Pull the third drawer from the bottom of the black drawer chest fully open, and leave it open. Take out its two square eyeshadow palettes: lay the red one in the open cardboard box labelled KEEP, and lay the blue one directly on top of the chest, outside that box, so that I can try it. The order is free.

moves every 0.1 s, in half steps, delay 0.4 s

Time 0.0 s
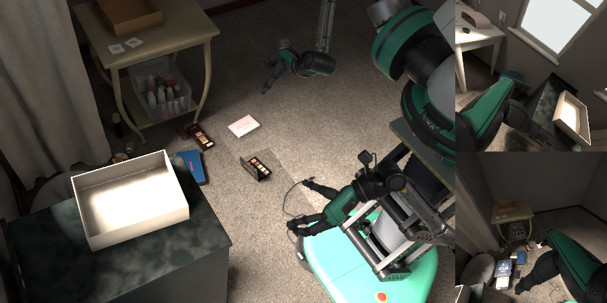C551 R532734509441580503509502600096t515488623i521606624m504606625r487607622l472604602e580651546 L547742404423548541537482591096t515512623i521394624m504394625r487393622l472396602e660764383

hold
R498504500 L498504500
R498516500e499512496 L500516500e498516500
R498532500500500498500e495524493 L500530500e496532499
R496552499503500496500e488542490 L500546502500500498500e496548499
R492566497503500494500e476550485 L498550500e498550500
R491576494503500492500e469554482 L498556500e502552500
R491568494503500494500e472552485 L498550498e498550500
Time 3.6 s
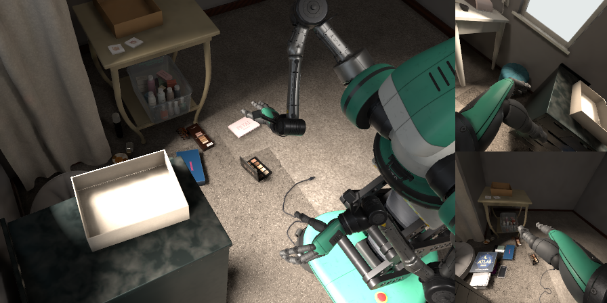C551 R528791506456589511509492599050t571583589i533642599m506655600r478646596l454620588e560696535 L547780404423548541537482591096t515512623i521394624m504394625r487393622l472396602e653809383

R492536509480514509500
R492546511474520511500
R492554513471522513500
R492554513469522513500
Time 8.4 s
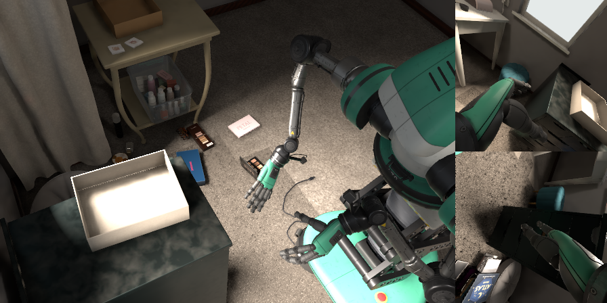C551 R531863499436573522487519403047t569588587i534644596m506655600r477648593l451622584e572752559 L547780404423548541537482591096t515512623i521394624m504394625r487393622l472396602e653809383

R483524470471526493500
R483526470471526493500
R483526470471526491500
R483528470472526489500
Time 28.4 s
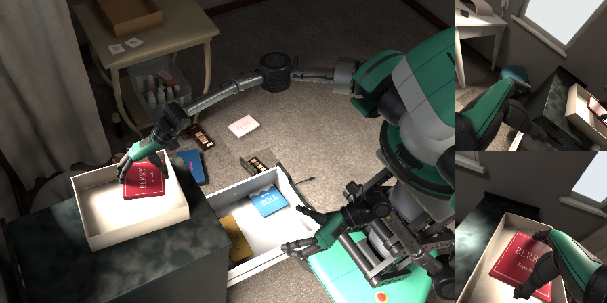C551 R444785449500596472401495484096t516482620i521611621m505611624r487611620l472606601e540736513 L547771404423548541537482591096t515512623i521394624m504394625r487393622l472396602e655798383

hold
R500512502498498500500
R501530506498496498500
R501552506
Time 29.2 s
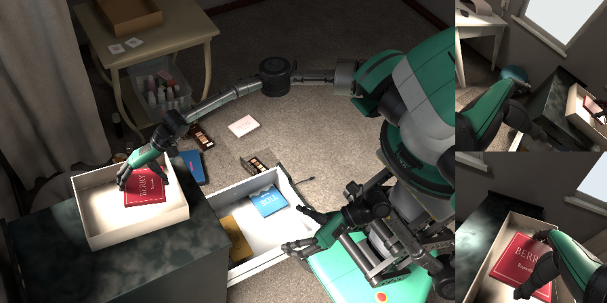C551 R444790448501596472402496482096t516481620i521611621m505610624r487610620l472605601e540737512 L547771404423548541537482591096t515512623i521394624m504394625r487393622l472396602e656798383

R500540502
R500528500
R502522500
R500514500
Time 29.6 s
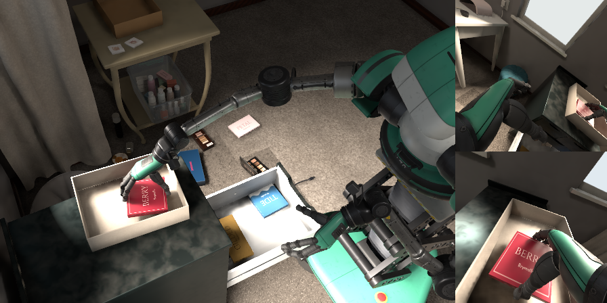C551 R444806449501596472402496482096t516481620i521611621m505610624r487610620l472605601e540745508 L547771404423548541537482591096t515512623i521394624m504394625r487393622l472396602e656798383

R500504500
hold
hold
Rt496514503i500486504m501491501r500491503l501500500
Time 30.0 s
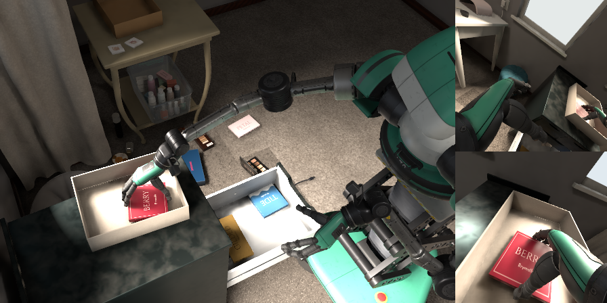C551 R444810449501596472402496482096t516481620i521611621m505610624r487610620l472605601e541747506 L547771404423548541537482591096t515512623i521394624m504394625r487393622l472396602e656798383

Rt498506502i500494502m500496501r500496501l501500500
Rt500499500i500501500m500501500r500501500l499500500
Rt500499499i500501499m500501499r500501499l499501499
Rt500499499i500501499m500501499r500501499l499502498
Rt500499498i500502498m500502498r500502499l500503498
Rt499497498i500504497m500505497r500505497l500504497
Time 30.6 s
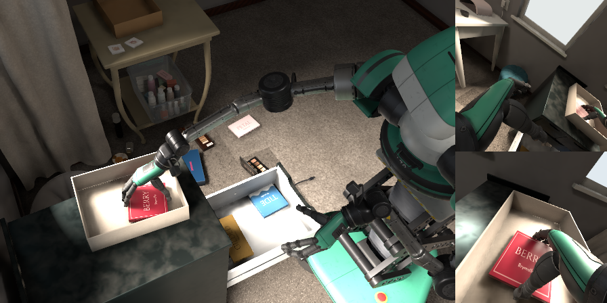C551 R444811449501596472402495482096t516480619i521612621m505612624r487611620l472606601e541747506 L547771404423548541537482591096t515512623i521394624m504394625r487393622l472396602e656798383

Rt499491494i500510493m500511491r500508494l499511491
Rt497492494i500509493m499511491r500511491l499510491
Rt499495496i500506496m499507494r500508494l499508493
Rt500499499l500503497
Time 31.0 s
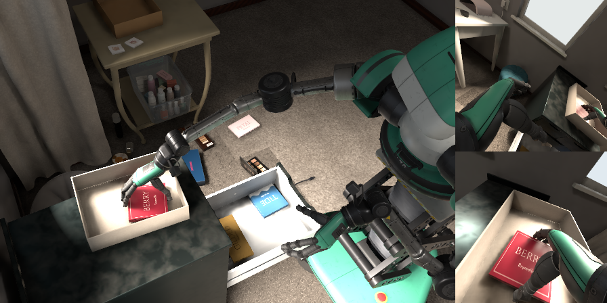C551 R444811449501596472402496482096t516477617i521615618m505615622r487614618l472609599e541747506 L547771404423548541537482591096t515512623i521394624m504394625r487393622l472396602e656798383

R500480500
R500454500l500501499
R500422500e493462527
R499404504e493454529
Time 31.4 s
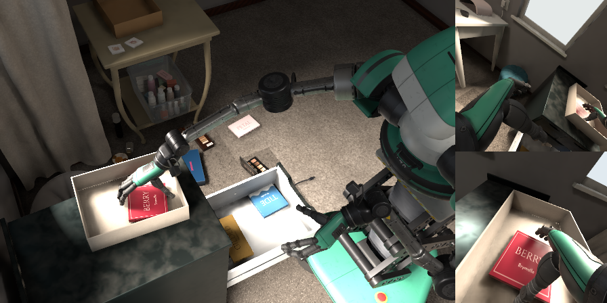C551 R444811449501596472402496482096t514469612i521624612m504625614r487625610l470620590e541747506 L547771404423548541537482591096t515512623i521394624m504394625r487393622l472396602e656798383

R502402525
R505416552502500502500m500499500
R511442583501502504500
R517468605503502505500
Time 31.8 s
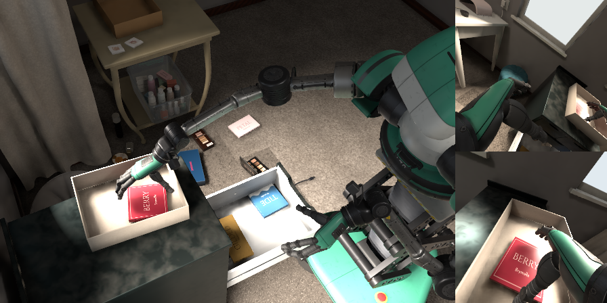C551 R444800449501596472402496482096t515470612i521624612m504625614r487625610l470621589e540743509 L547771404423548541537482591096t515512623i521394624m504394625r487393622l472396602e656798383

R526492615504502503500
R532504614504502503500
R539516609505500505500
R546528604507500505500
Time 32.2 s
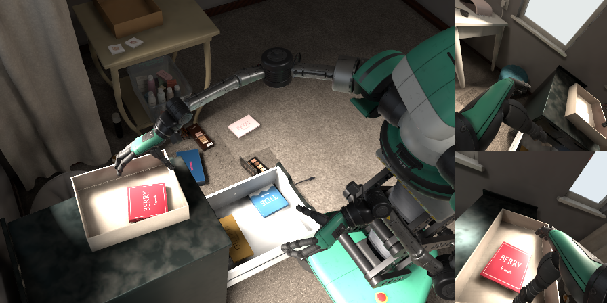C551 R446785464498596473402493483096t515469612i521624612m504624614r487625610l470621589e543736526 L547771404423548541537482591096t515512623i521394624m504394625r487393622l472396602e655798383

R551542597508498503500
R554552591506498503500
R557564579506496503500
R558572572506494503500
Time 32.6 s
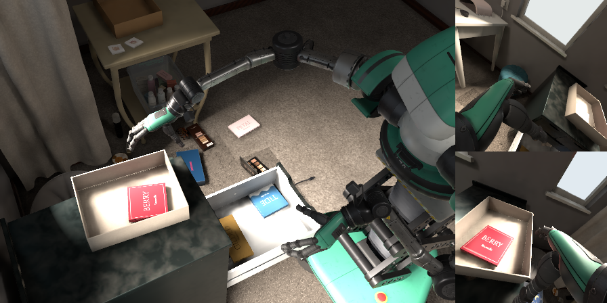C551 R453787486494597477402490484096t515469612i521624612m504624614r487625610l470621589e554735544 L547771404423548541537482591096t515512623i521394624m504394625r487393622l472396602e656798383

R562578560506492501500
R564584552504492501500
R568586541504488501500
R570590531502486500500
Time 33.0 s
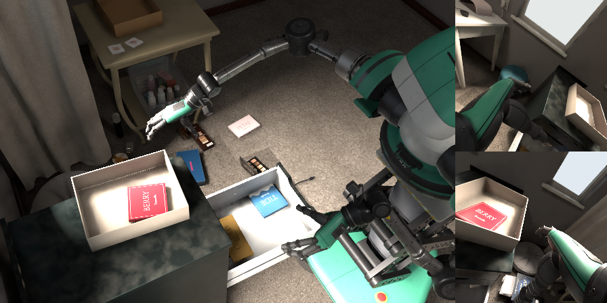C551 R465800504491598481403488481096t515469612i521624612m504624614r487625610l470621589e565733556 L547771404423548541537482591096t515512623i521394624m504394625r487393622l472396602e655798383

R572590519502484500500
R573588511502482500500
R558568503500484500500
R535542498500490498500
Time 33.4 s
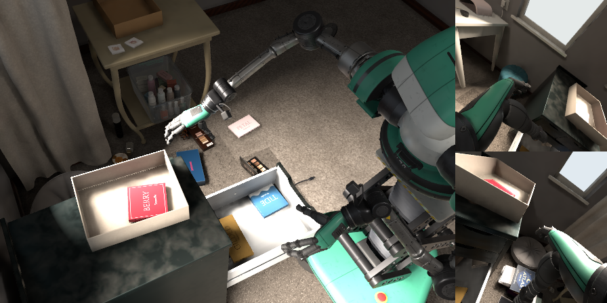C551 R479818513492598483405487473096t515469612i521624612m504624614r487625610l470621589e571731560 L547771404423548541537482591096t515512623i521394624m504394625r487393622l472396602e655798383

R519524495500494498500
R517520495500494498500
R519520497
R516520499498496500500
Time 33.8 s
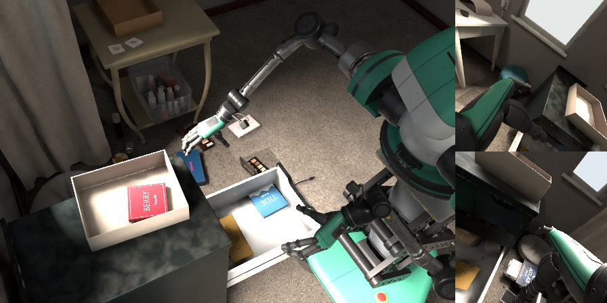C551 R490832514493598483408487463096t515469612i521624612m504624614r487625610l470621589e572732561 L547771404423548541537482591096t515512623i521394624m504394625r487393622l472396602e655798383

R517520497498494500500
R517518497498494500500
R521524496498492498500
R541546489498484498500
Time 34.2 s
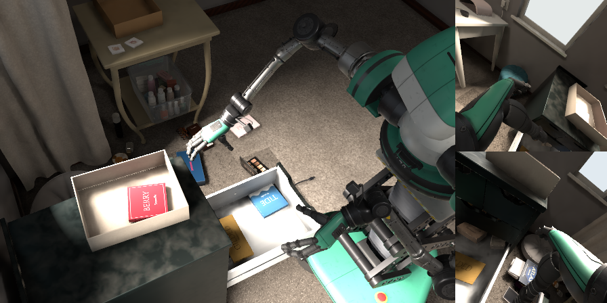C551 R494836514494598483409488460096t515469612i521624612m504624614r487625610l470621589e571733561 L547771404423548541537482591096t515512623i521394624m504394625r487393622l472396602e655798383

R561572479498476498500e477522482
R572586473496472497500e476530477
R569584468496472499500e474538473
R577590469496472497500e477548469
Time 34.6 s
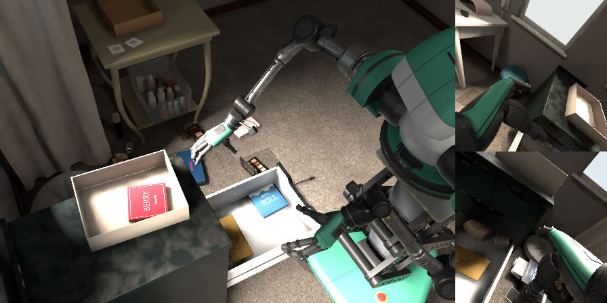C551 R499842512495598482412488455096t515469612i521624612m504624614r487625610l470621589e571735560 L547771404423548541537482591096t515512623i521394624m504394625r487393622l472396602e655798383

R571586466496472499500e476552463
R574586465498472500500
R574586465496472499500
R571580466496472501500
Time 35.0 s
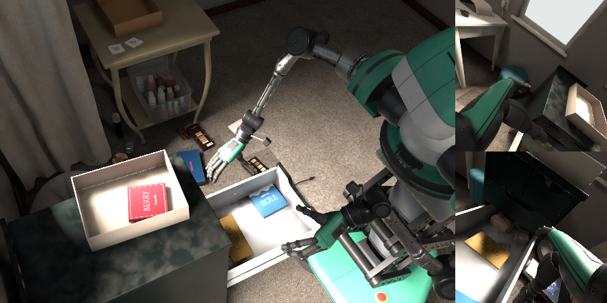C551 R514859506501598479422487438096t515469612i521624612m504624614r487625610l470621589e565743554 L547771404423548541537482591096t515512623i521394624m504394625r487393622l472396602e655798383

R569574468496472501500
R556556474498478502500
R540538483498486500500
R521518494
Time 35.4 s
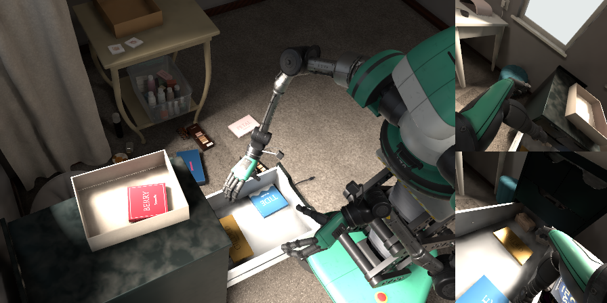C551 R529877499505597477437485424096t515469612i521624612m504624614r487625610l470621589e562756546 L547771404423548541537482591096t515512623i521394624m504394625r487393622l472396602e656798383

R509506498500498500500
hold
hold
R495516503502508502500t500499499i500501499m500501499r500501499
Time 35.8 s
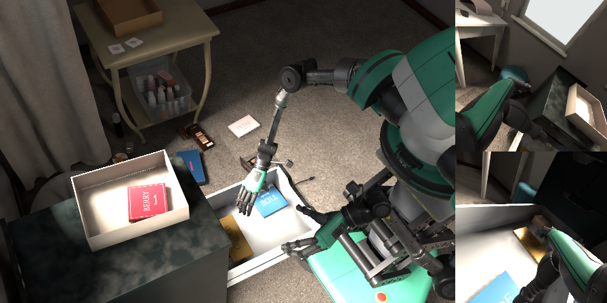C551 R538885495507597476445483418096t515469612i521624612m504624614r487625610l470621589e563763541 L547771404423548541537482591096t515512623i521394624m504394625r487393622l472396602e656798383

R490534508503516505500
R490552512507524505500
R487558514509526508500
R490554512507524507500
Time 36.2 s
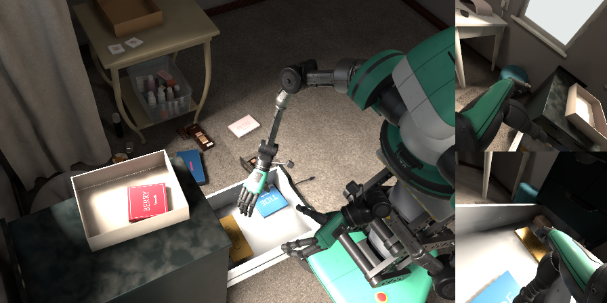C551 R538887495506597476444483419096t515469612i521624612m504624613r487625610l470621589e563765540 L547771404423548541537482591096t515512623i521394624m504394625r487393622l472396602e656798383

R490546510505520507500
R493538507503512505500
R498534502
R493526493502502500500
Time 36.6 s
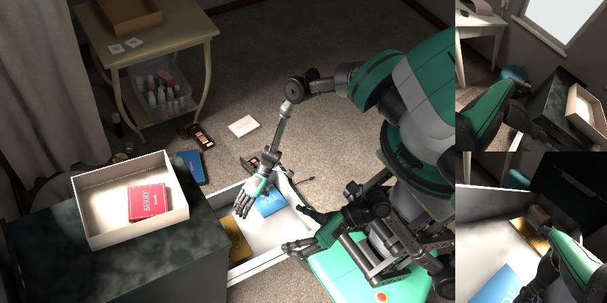C551 R535898498499598480432484428096t515468611i521625612m504625613r487626609l470621589e568774535 L547771404423548541537482591096t515512623i521394624m504394625r487393622l472396602e656798383

R485516483
R478510474
R472508464t500503502
R473506460
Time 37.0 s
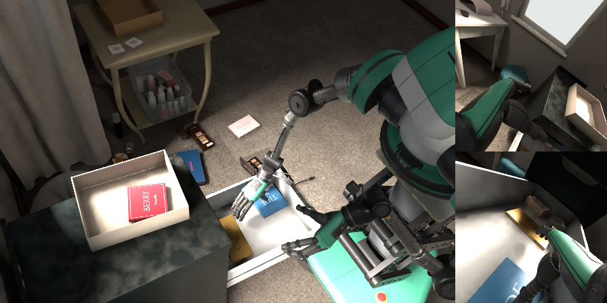C551 R534904498497598482429485432096t515467610i521625611m504625613r487626609l470621589e572781529 L547771404423548541537482591096t515512623i521394624m504394625r487393622l472396602e656798383

R473504460t500504503
R473504460t500505504
R476500465t500506504e496510469
R486478477t500506505e481482513
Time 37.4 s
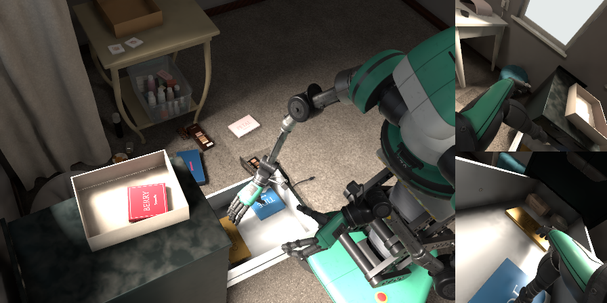C551 R530905494498599484428488431096t515466609i521625611m504625613r487626609l470621589e571782526 L547771404423548541537482591096t515512623i521394624m504394625r487393622l472396602e656798383

R503456494495504503500t500507505e479456557
R528448523496510497500t500504502
R555454543498516489500t500498499
R569466555499520484500t500497498 L502500500
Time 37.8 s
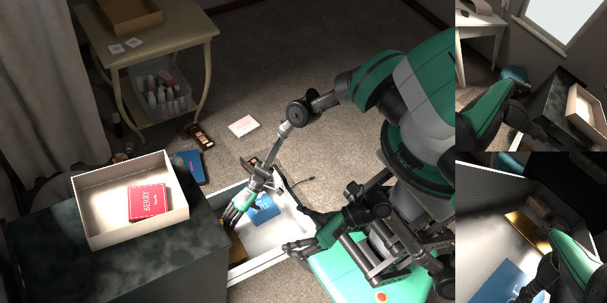C551 R525905487498599484428487431096t515467610i521625611m504625613r487626609l470621589e569783521 L547771404423548541537482591096t515512623i521394624m504394625r487393622l472396602e656798383

R570472553499522484500t500497498
R557480545501518486500
R541486532500512490500
R521492516
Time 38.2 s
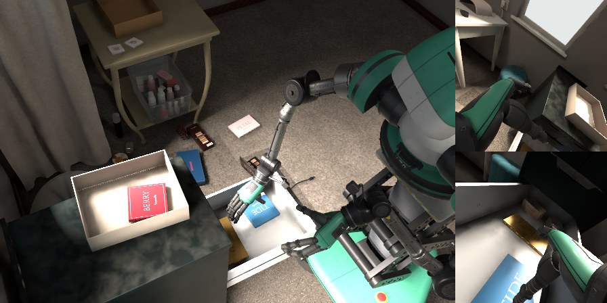C551 R534895494502599483421491439096t515470613i521625611m504625613r487626609l470621589e568771539 L547771404423548541537482591096t515512623i521394624m504394625r487393622l472396602e656798383

R509496506
hold
hold
R511500506
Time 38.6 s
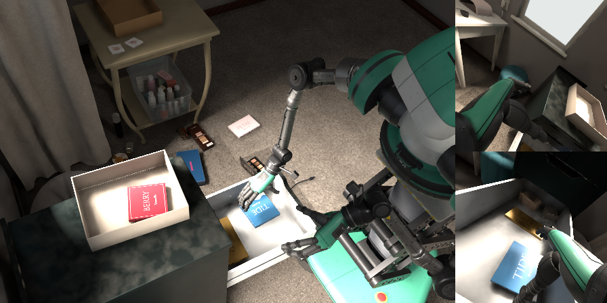C551 R543892501507598483415497447096t515469611i521625611m504625613r487626609l470621589e570766546 L547771404423548541537482591096t515512623i521394624m504394625r487393622l472396602e656798383

R522500512
R528500515
R523500510
R525502511
R526502513t500496497
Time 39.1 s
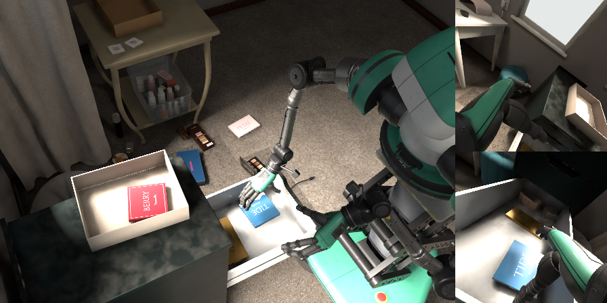C551 R545891502508598482415497447096t515469611i521625611m504625613r487626609l470621589e571765547 L547771404423548541537482591096t515512623i521394624m504394625r487393622l472396602e655798383

R526502513t501495497
R523502510
R519498508t501494496
R513498506t501494496
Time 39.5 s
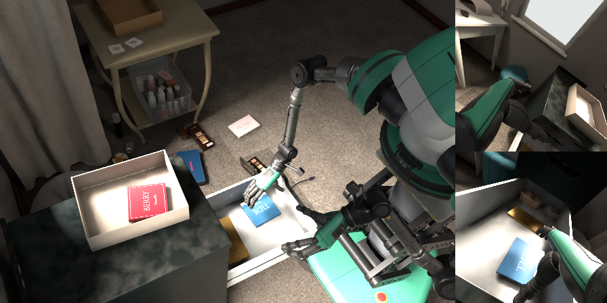C551 R549891504507598482415497447096t515472613i521625611m504625613r487626609l470621589e572765549 L547771404423548541537482591096t515512623i521394624m504394625r487393622l472396602e656798383

R504500501504500501500t501492495e494498497
R496502491508502501500t502490493
R487504483512502502500t501489493
R481504480511500504500t500491494
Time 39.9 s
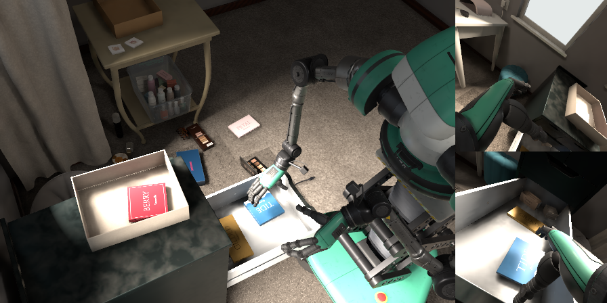C551 R552891506507598482415497447096t514474614i521625611m504625613r487626609l470621589e573764550 L547771404423548541537482591096t515512623i521394624m504394625r487393622l472396602e656798383

R484502485508500503500t499494496
Rt500502501
Rt500503502
Rt498503502
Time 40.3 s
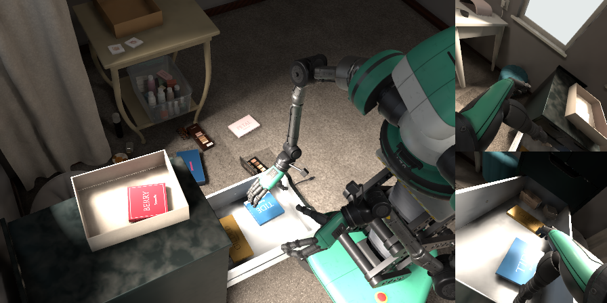C551 R550891504506599488415499448096t515465609i521625611m504625613r487626609l470621589e572765548 L547771404423548541537482591096t515512623i521394624m504394625r487393622l472396602e656798383

Rt500503501
Rt501502501
R498508500
R494524497
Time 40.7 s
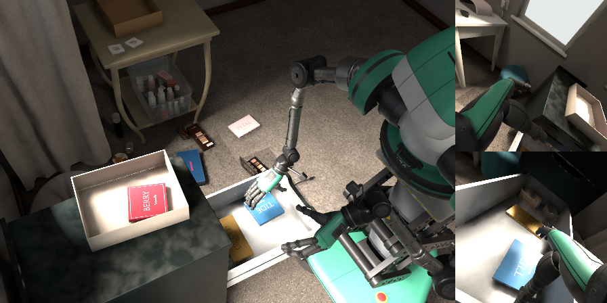C551 R549892503505599490415499448096t515466610i521625611m504625613r487626609l470621589e572765548 L547771404423548541537482591096t515512623i521394624m504394625r487393622l472396602e656798383

R494542497
R494556497
R496556497
R496548497502500502500
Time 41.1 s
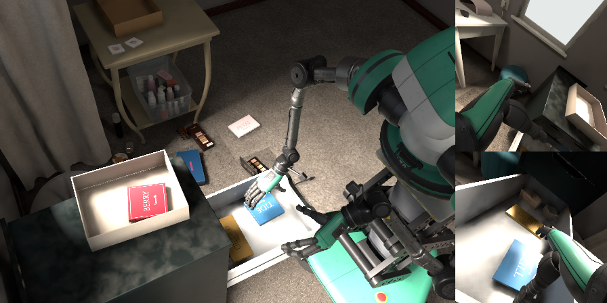C551 R548892503504599490415498448096t515469611i521625611m504625613r487626609l470621589e572765547 L547771404423548541537482591096t515512623i521394624m504394625r487393622l472396602e656798383

R498536500
R500528502
R502518502500500500500
R502510500
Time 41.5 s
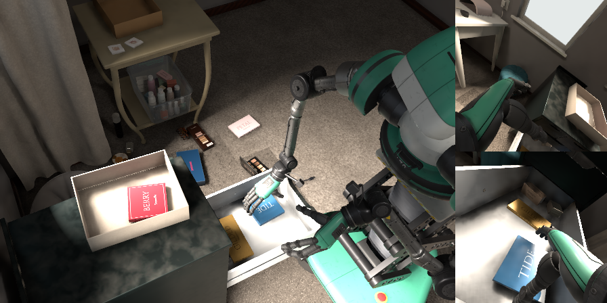C551 R547903502504599490415498448096t515469612i521625611m504625613r487626609l470621589e574776539 L547771404423548541537482591096t515512623i521394624m504394625r487393622l472396602e656798383

hold
R500500500
hold
Rt500505503i500495504m500496504r500494504l501497503
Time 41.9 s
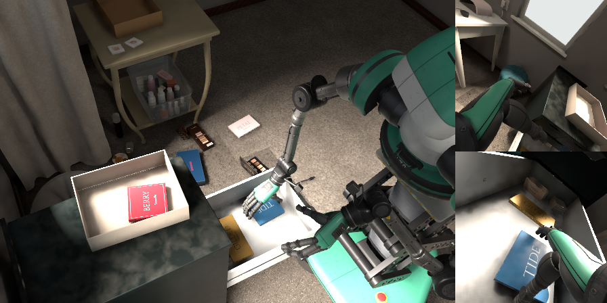C551 R547908502504599490415498447096t515469612i521625611m504625613r487626609l470621589e575780535 L547771404423548541537482591096t515512623i521394624m504394625r487393622l472396602e656798383

hold
Ri500495504m500495504r500494504l501497503
Rt500498500i500495504m500494504r500495503l501497503
Rt500496498i500495504m500494504r500496503l500497503
Ri500494504m500495504r500496503l500496504
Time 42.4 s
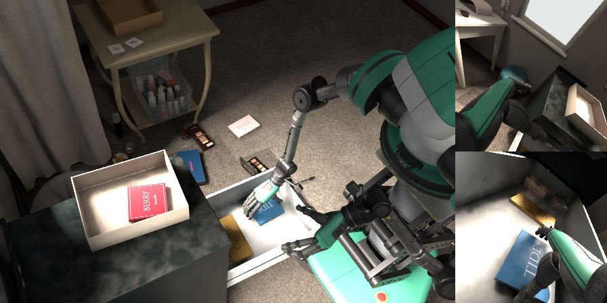C551 R547909502504599490415498448096t515472613i521621614m504622616r487622612l471618591e575780535 L547771404423548541537482591096t515512623i521394624m504394625r487393622l472396602e656798383

Rt500498498i500493504m500494503r500496503l500495504
Ri500493504m500494503r500496503l500495504
Ri500494504m500493504r500495503l500495503
Ri500499500m500493503r500495503l500495503
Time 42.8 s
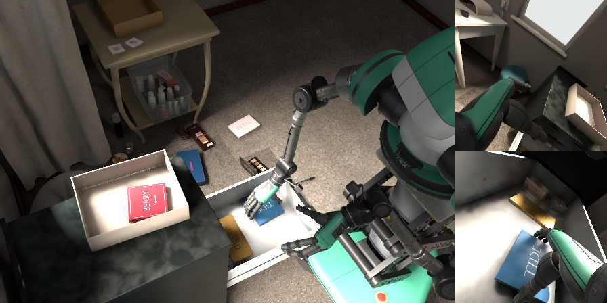C551 R547909502504599490415498448096t515470613i521616619m504617619r487617615l472615594e575780535 L547771404423548541537482591096t515512623i521394624m504394625r487393622l472396602e656798383

Rm500493503r500495503l500495504
Rm500492503r500495502l500495504
Rr500494501
Ri500501499m500492502r500495500l500497502
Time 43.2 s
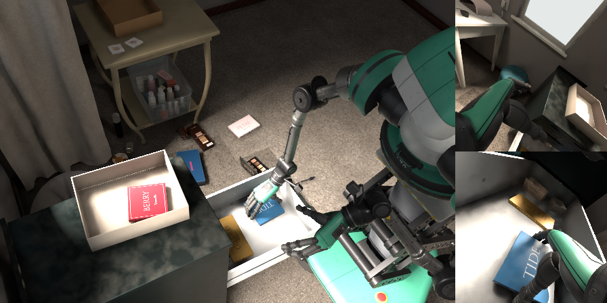C551 R546908502502599490415497448096t515469612i521610623m504614623r487610620l472608599e575780535 L547771404423548541537482591096t515512623i521394624m504394625r487393622l472396602e656798383

Rm500491502r500495500l500497502
Rr500501500l500497502
Rl500497502
Rl500496502
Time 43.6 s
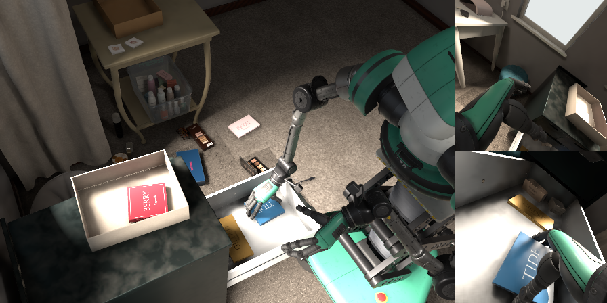C551 R546908502502599489415496448096t515468611i521609623m504613624r487605622l472603603e575780535 L547771404423548541537482591096t515512623i521394624m504394625r487393622l472396602e656798383

Rl500496502
hold
Rt500504503i500496502m500496501r500499500l500504498
Rt500506504i500494502
R506496501m499495501
R503476496t499504502m499493501r500498501
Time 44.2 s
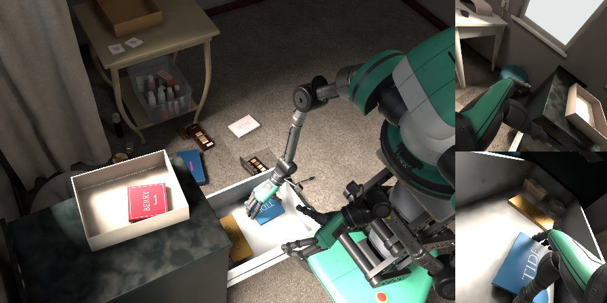C551 R546908502502599489415496448096t515468611i521608623m505611624r487605621l472597606e575780535 L547771404423548541537482591096t515512623i521394624m504394625r487393622l472396602e656798383

R494448487t499501500i500494502m500495501r500497501e479454539
R485422473500496498500t499503501i500493502m500497501r500497501l500498501e471438546
R479414460500488498500t500508504i500493502m500496501r501500500l500496502e470434539
R473418448500474498500t500509505m500496501r501500500
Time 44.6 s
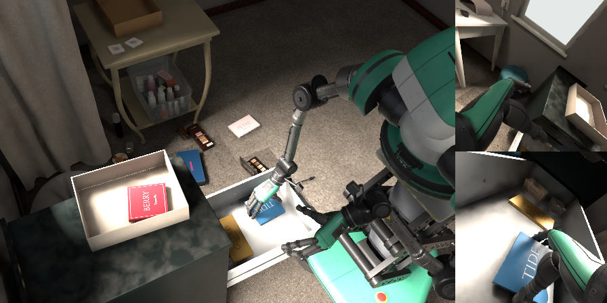C551 R547906502503599490415498448096t516473615i521606624m504607624r487605621l472601604e575778537 L547771404423548541537482591096t515512623i521394624m504394625r487393622l472396602e656798383

R474436453500472498500t500501501i500497499m500495500r500497499
R486468475t500496499i500500499m500496500l500498501
Rt500494497i500500499m500496500r499496500
Ri500497500m500495500r500495500l500498501
